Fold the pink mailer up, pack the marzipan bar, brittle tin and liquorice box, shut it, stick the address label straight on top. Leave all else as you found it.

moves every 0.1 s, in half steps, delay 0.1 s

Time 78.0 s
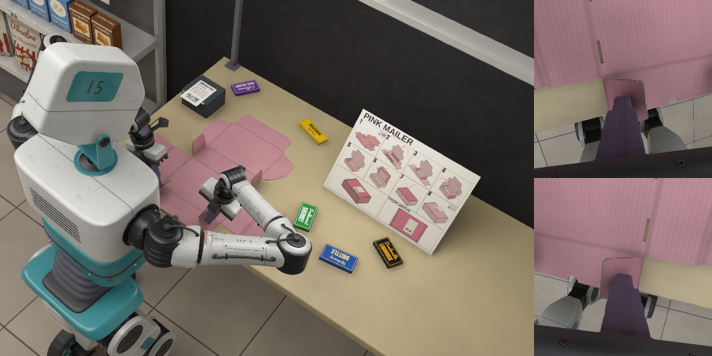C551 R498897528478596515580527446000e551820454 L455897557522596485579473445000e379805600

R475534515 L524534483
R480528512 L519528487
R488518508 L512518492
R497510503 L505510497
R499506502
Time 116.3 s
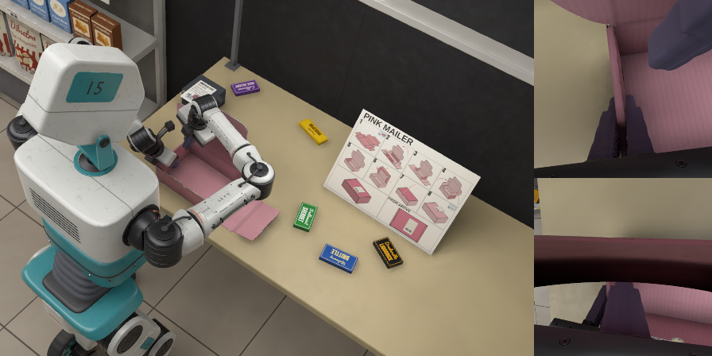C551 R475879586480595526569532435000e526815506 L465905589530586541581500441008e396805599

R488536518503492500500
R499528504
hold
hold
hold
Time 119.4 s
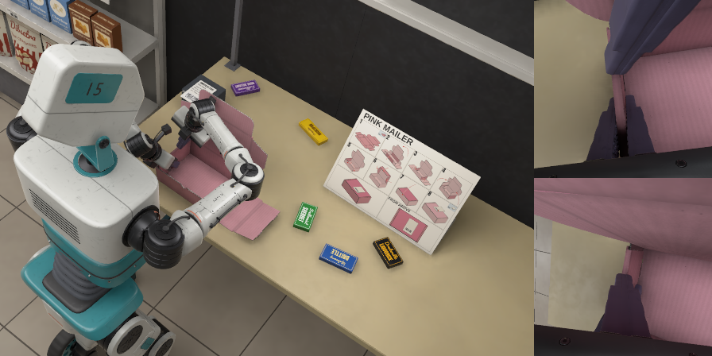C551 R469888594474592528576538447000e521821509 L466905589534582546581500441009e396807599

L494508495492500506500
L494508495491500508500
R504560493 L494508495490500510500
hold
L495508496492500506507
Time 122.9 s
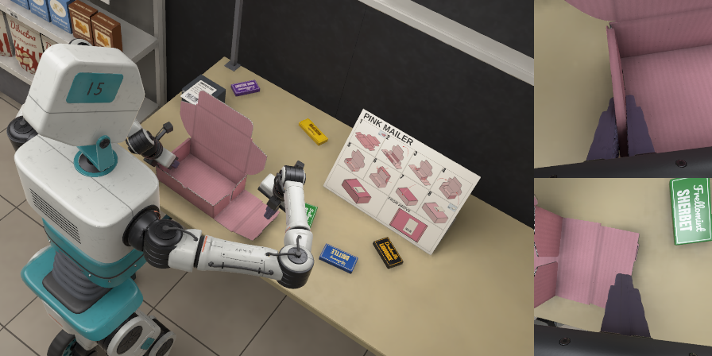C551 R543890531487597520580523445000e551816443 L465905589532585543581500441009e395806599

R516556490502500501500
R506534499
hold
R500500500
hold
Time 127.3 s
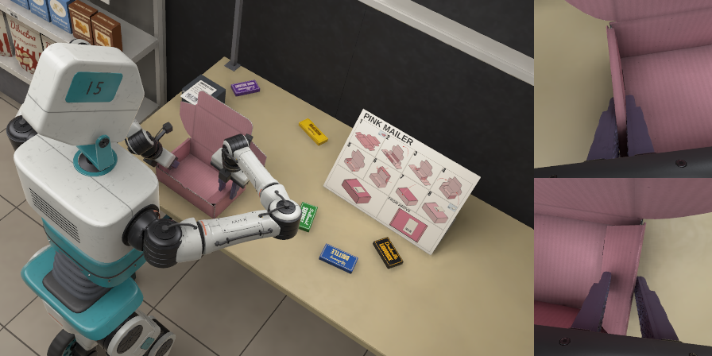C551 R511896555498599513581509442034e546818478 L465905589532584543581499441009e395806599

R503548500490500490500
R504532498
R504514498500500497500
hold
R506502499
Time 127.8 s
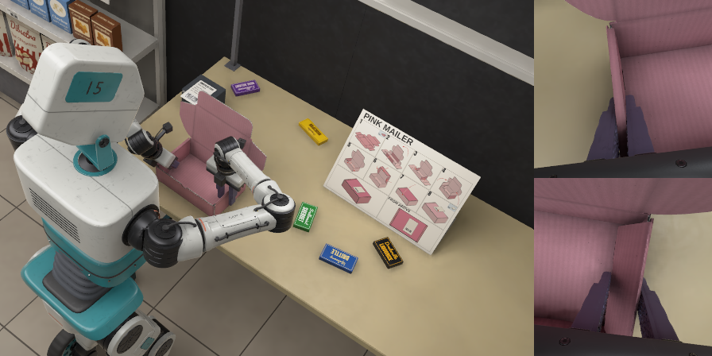C551 R511904555505600508581501441034e542821485 L465905589532584543581499441009e395806599

R506502499
R506504499508500494500
R506504499517500486500
R504504498522500482500
R505504497524500481500
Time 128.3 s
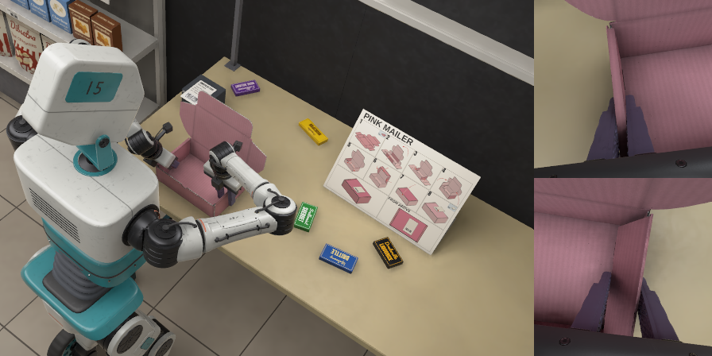C551 R511904555510598514581501441034e543821483 L465905589532584543581499441009e395806599

R505504497525500479500
R505504497524500481500
R504504495524500481500
R505502494522502482476
R508502494515502489500
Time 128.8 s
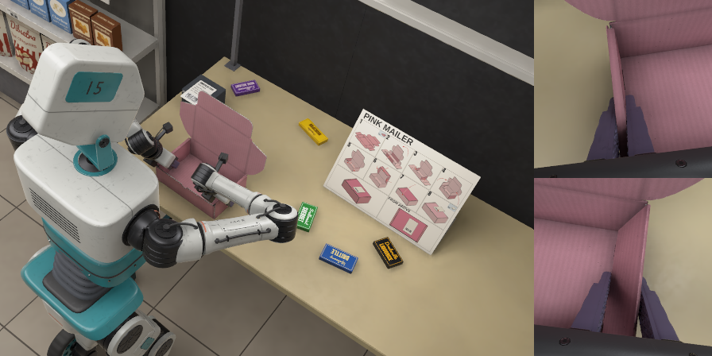C551 R511905554528587539581500441034e544824479 L465905589532584543581499441009e395806599

R514502493504500495466 L494520498
R514502493
hold
hold
L494520498496500505517
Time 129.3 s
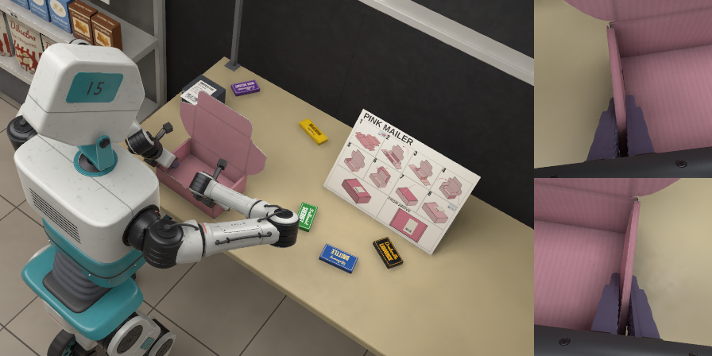C551 R513905552532585543581500441009e545825476 L466905589533584543581499441009e395806599

L494518498
R497500503 L494514498
R497506503 L493512499
R495510503 L494508501
R495514503 L502506494
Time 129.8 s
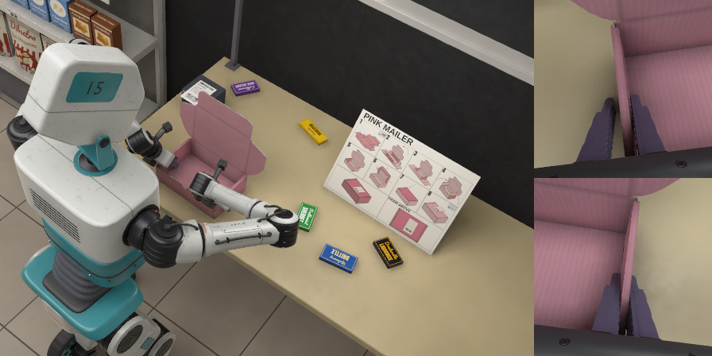C551 R513905552531585543581500441008e545825476 L464905589531585543581500441025e395806599

R496516502 L502498494
R496518502 L495478488
L486454483496500502500
L484426479486500507500
L488406477477502509474
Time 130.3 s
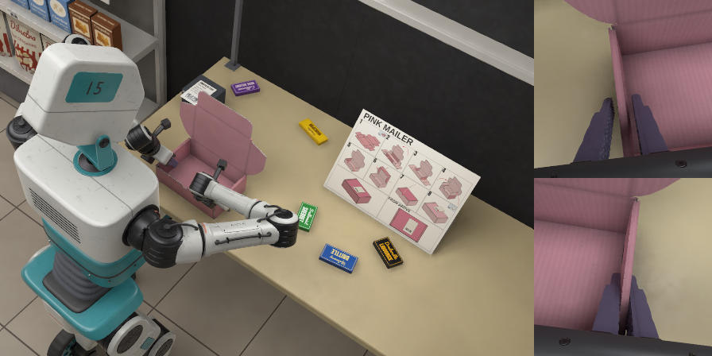C551 R513905552532585543581500441008e545825476 L462898585530587540581499441026e393802599

L512406473468504510500
L545422470464506509500
L589452467463508504500e540482489
L620480464464506496500e569512492
L628494460468504495500e583532490
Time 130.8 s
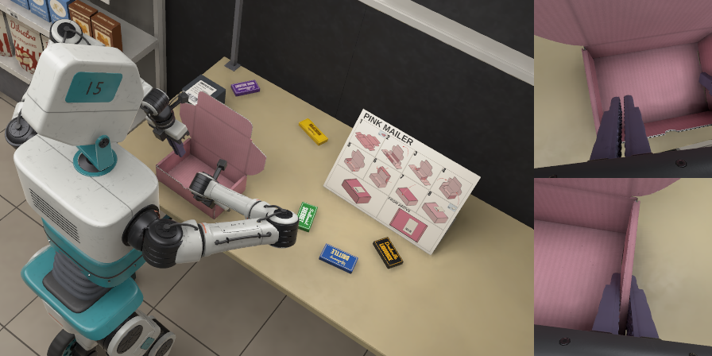C551 R513905552532585543581500441008e545825476 L471879578525596514578489439005e390788597

L622498458473504496500e585536485
L615502452479504493500e582536479
L607506448484502492500e583534472
L597510451485500493500
L584516458489500494500
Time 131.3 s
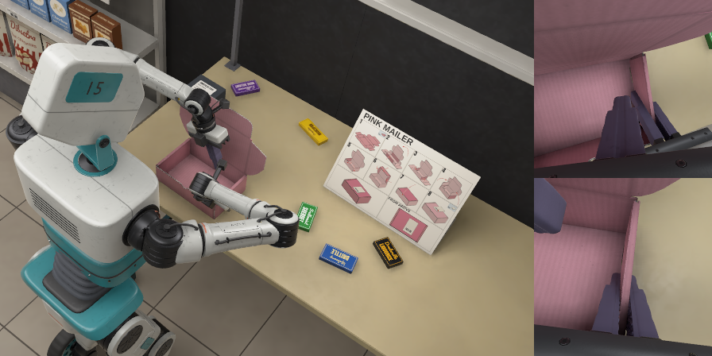C551 R513905552532585543581500441008e545825476 L506878563529595489575470441000e413797591

L553532473494500495500
L523542491
L506532502
hold
L500504503500500500500
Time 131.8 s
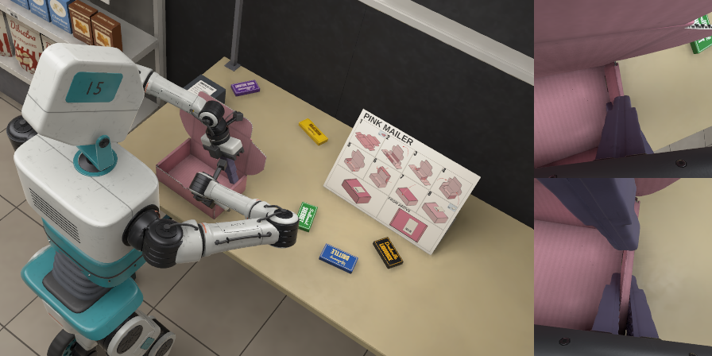C551 R513905552532585543581500441008e545825476 L516885558532594485574466443000e423804586

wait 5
L502502504
hold
hold
hold
R497516500500500500507 L502512501
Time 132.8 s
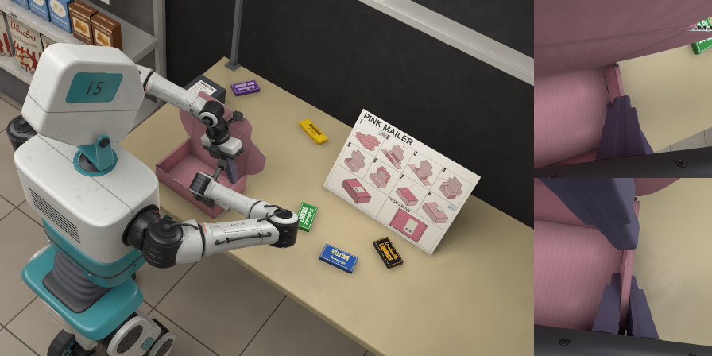C551 R513905553531585543581500441008e545825476 L516885558532594485574466443000e423805586

R497514500 L502520501
L500524503
R497512500 L499522502
L499522502
R497510500 L496530502
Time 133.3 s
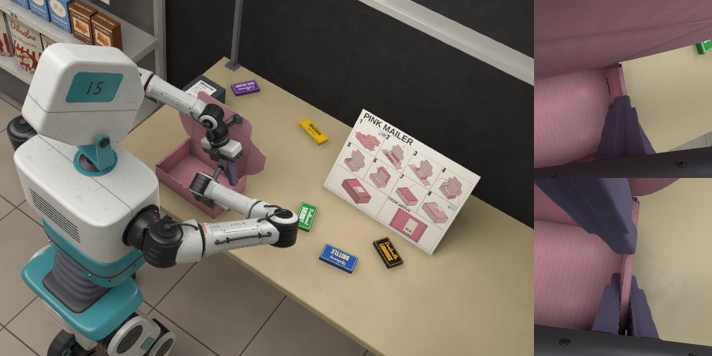C551 R513905553532585543581500441009e545825476 L516888559532594485574465443000e424807586

R497510500499500502500 L496538502
R497508500 L496544502
R497508500497500503500 L495548503
R497508500495500503500 L495552503
R499508502493500505500
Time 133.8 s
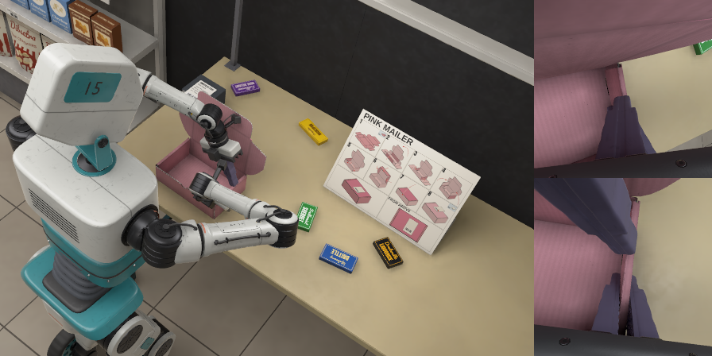C551 R513905553531585543581500441009e545825476 L516888559534593484573463443000e423808587

L495552503
hold
hold
hold
hold
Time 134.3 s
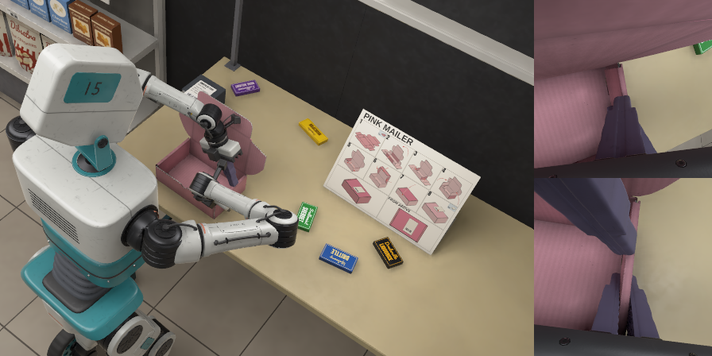C551 R513905553531585543581500441009e545825476 L516889559534592483573463443000e423808587

hold
hold
R499508502493500505507
hold
hold
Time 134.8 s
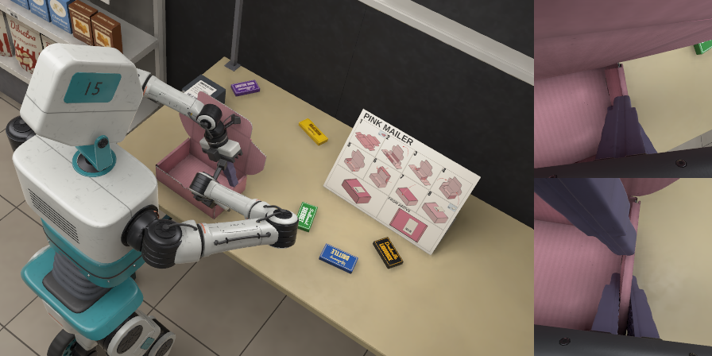C551 R513905553531585543581500441009e545825476 L516889559534592483573463443000e423808587

R499508502495500503508 L495550503
L495552503
R499506502497500503500 L495554503
R499506502499500502500 L495556503
R499506502500500500500 L495556503
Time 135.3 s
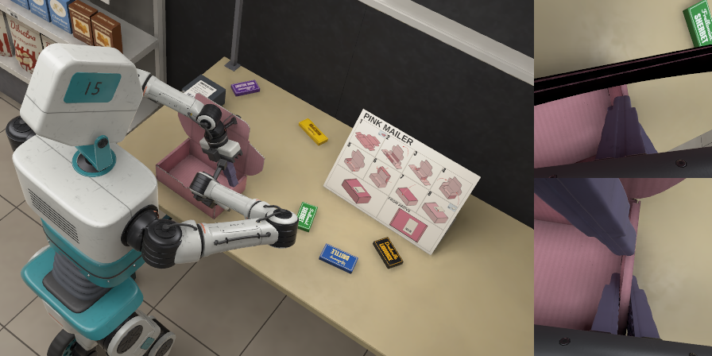C551 R513905553531585543581500441010e545825476 L516889559534592483573462443000e423808587

R499506502501500498500 L495558503
hold
R499506502501502498500
hold
R497506500501500498500
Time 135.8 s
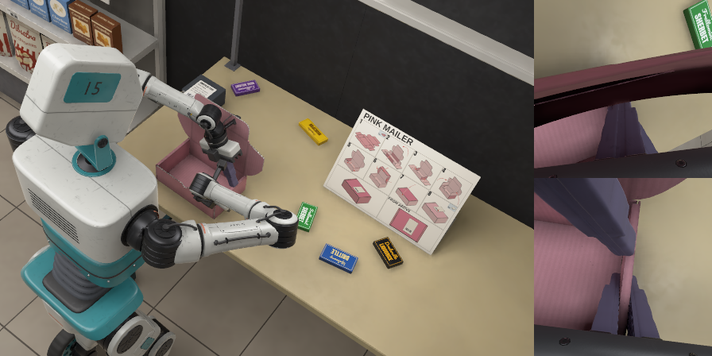C551 R513905553531584544581500441009e545825476 L516889559534592483573462443000e422809587

hold
hold
R497506500500500500516 L496546502
L496538502
R497504500 L497528500
R500502500 L497520500
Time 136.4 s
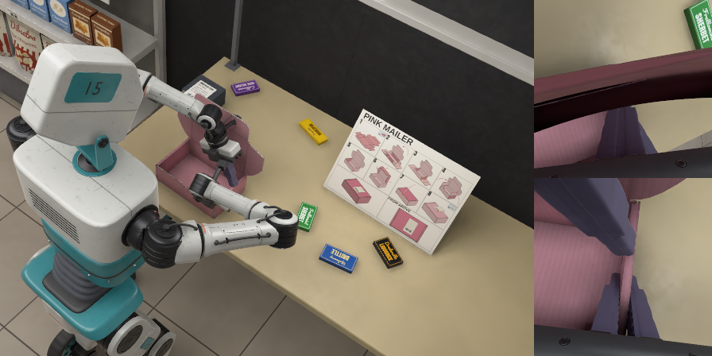C551 R513905553532584544581500441009e545826476 L516889559534593483573463443000e423809587

R500500500 L500510500
R497496500 L500498500
R492484494 L500478500
R489468485 L497458500e497468500
R485450477499500502500 L477446509503500503500
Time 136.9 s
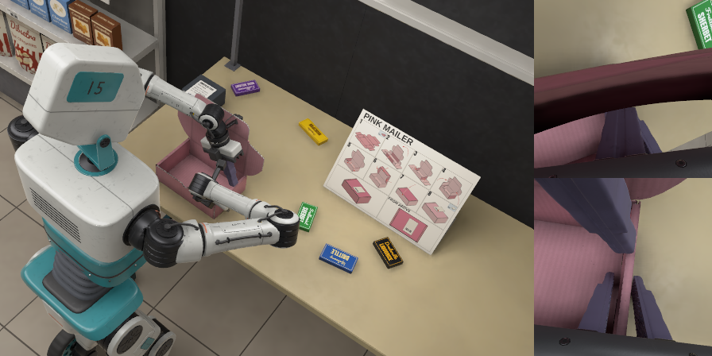C551 R512904552532584544581500441026e545825476 L516888559531594485574466443000e423807586

R482436472496500502500 L452448520506500508500
R479426472495500503500 L425464532510498510500
R483422470493500505500 L405484541510498513500
R502430466493500505500 L396494544511498515500
R523444462495498506500 L399496541511500515500e438468519
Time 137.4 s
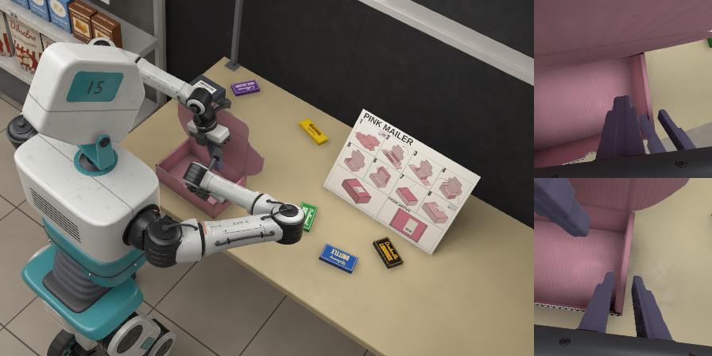C551 R508888546530586542581501441026e548815473 L503877564527596490577473442000e413795591

R534464465498498506500 L419496532508500512500
R532480474499498504500 L441498524505500509500
R517492488500500503500 L470502514503500505500
R507498498 L491502505502500504500
hold
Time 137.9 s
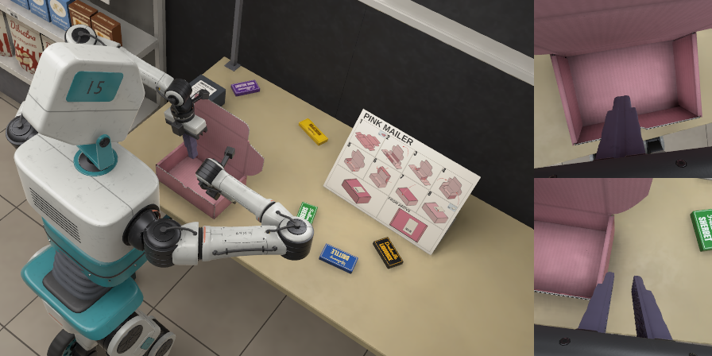C551 R514876537525588540582503443026e551810458 L482875573518598498579485440000e400790595

hold
L500502500
hold
hold
L498502499
hold
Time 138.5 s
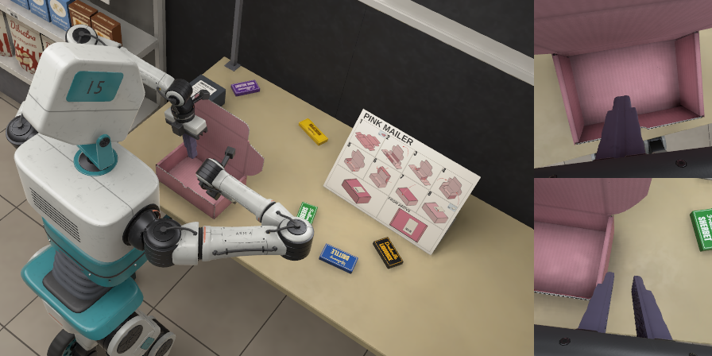C551 R514876537525588540582503442026e551810458 L481875573516599499579486440000e401790595

hold
hold
R526498493501506498540 L485500511
R557496487500514497540 L467500525
R592492480501524496540 L447500539
R617488474502530494540e501490433 L438500550e460504508
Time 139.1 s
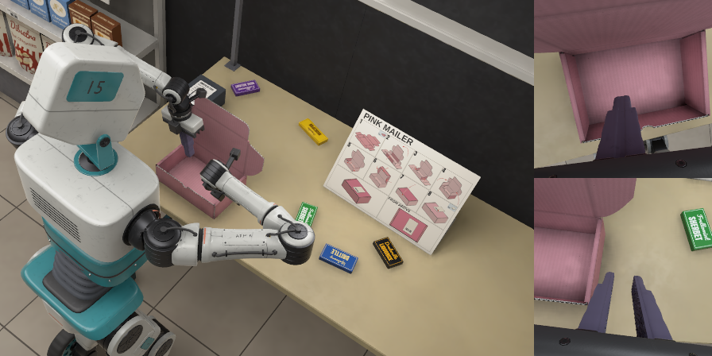C551 R520876536528588539579503438029e551809454 L478875576516599499579486440000e397790596

R628488470504532493540 L444500542e437500508
R631488470502534491540 L457500530
R628488470502534491538 L476502517
R625486471504532493500e494494464
R618490470502532494500e496494473
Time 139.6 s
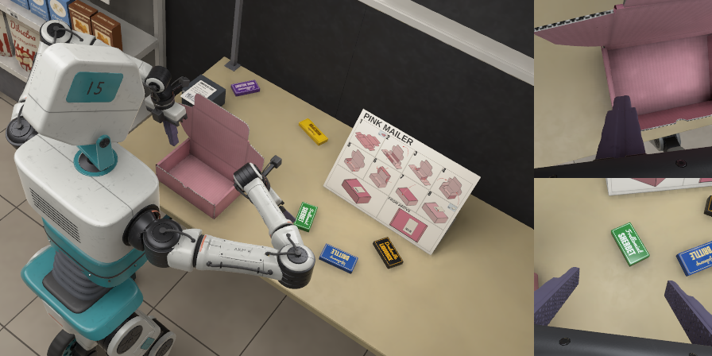C551 R553872528544585530557500418128e551809438 L465875585517599499579486440000e382791598

R614488472502530494500e497496482
R610490474502530491500
R611490472502530491500
R611488472502530494500
R607488474502528494500
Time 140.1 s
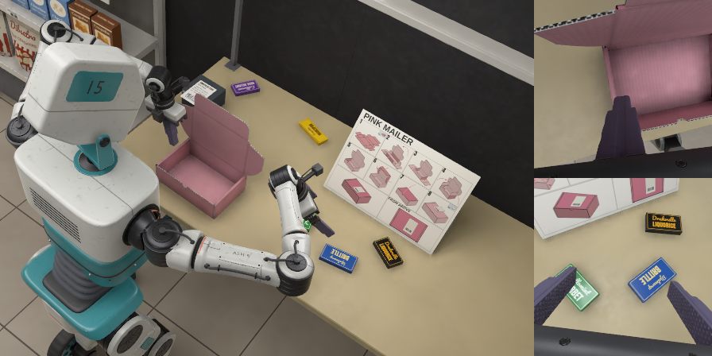C551 R582870521554582519534499406128e550808433 L465875585516599499579486440000e382791598

R587492479501522493500
R565494484502516494500
R535496492501510496500
hold
hold
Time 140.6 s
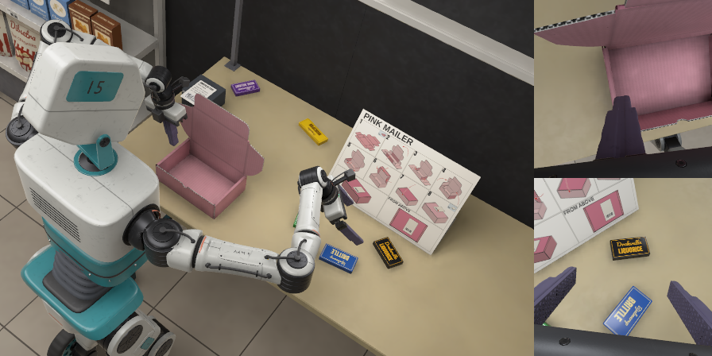C551 R606867515561579508513500401128e550808436 L465875585516599499579486440000e382791598

hold
hold
hold
L502498501
hold
hold
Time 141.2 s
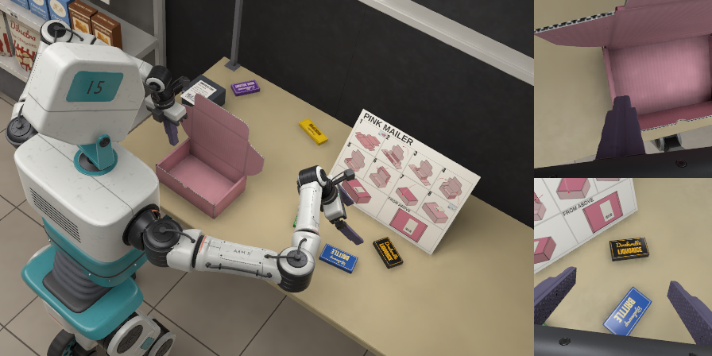C551 R606867515561579507512500401128e551809436 L466875585516599499579486440000e383791598

hold
B501500503
B504500513
B507500528
R499500504 L499502502 B511500542
B515501554
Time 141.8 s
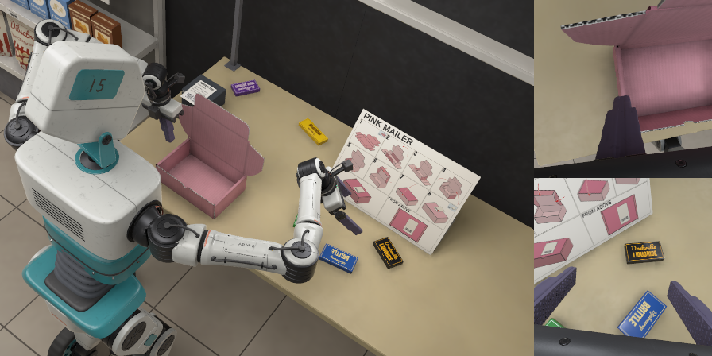C551 R605868527561579511518500402128e553809443 L461875589516599500582486445000e379791598

R499500504 L499500502 B517501562
L497500503500498500500 B518501568
B519501572
B519501572
R499500502500498500500 B518501568
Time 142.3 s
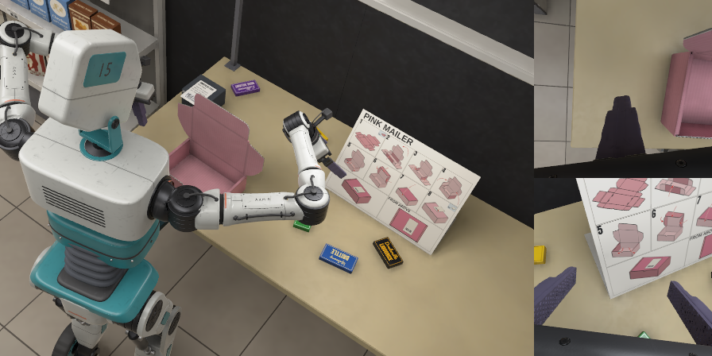C551 R591867581556579526542500409128e562809484 L436875605516599504594486468000e355791592

B516501561
B514501552
R501498498 L501500498 B511501540
R503500497 B507500527
B503500512
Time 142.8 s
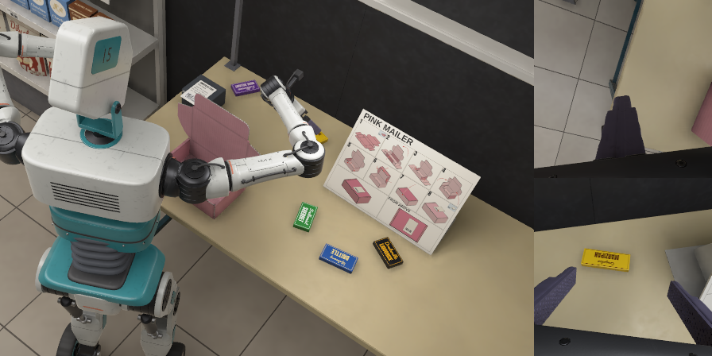C551 R571867620550579536560499420128e561808522 L414875612515599507598486487000e336791583

R504500495502502501500 L504498498500502500500
hold
hold
hold
R507520514
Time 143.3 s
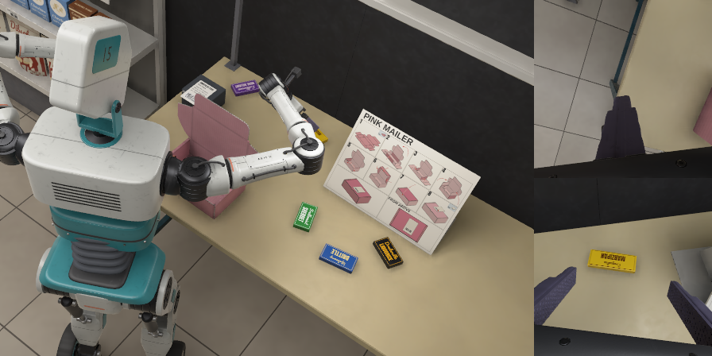C551 R570867621549579537560500420128e561809525 L413875612515599507598486487000e334791582

R514542527
R520566542
R525578552500498500500
R522570546
R516552534
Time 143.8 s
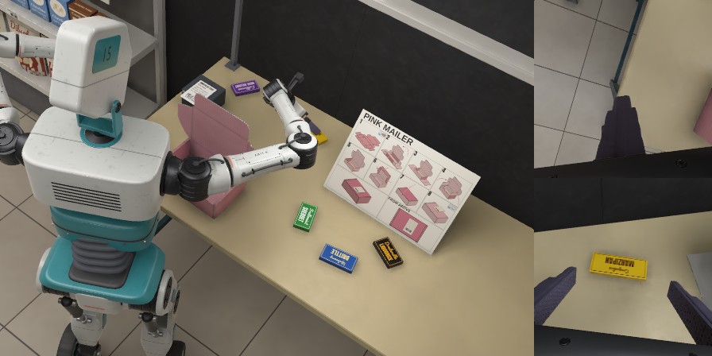C551 R575882631549579537560500420128e557813533 L413875612515599507598486487000e334791582

R508526519
R503508505
R500500500
hold
hold
